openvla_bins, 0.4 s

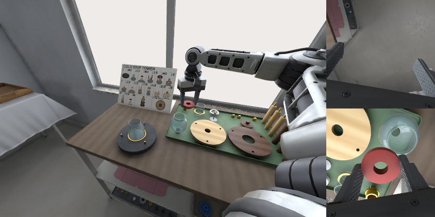R 122 -26 538, 0 82 57, -98 12 -17, 56. L -372 -5 -2, 0 82 57, -64 44 -63, 110. Base. Head -31 35. Camera 466, 0 -82 -57

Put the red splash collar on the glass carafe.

54 145 118 128 128 128 106 128 128 128 128 128 128 255 128 128 128 128 128
